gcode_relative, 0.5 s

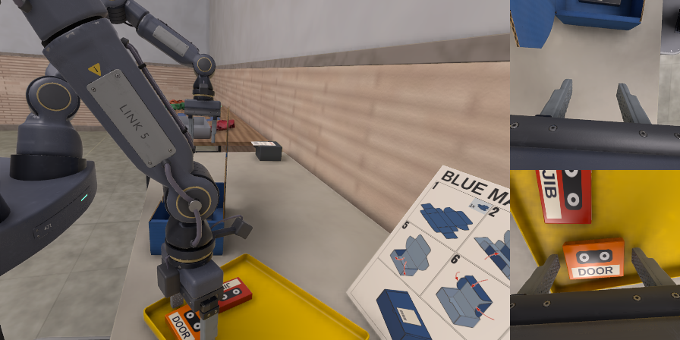R 472 -235 23, 0 0 -100, 57 -82 0, 95. L 434 315 192, 0 -21 -98, -100 0 1, 58. Base. Camera 524 -588 397, 9 94 -32, 100 -8 6

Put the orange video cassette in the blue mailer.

T1 G91 G1 X-0.9 Y0.5 Z-2.4 A0.0 B-0.4 C0.0 S70.7
